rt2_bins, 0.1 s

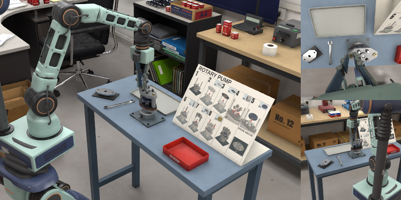R 482 -167 170, 0 0 -100, -5 -100 0, 20. Base. Camera -782 -1147 981, 70 52 -49, 60 -80 2

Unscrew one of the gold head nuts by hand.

0 128 128 128 128 128 84 220 128 128 128
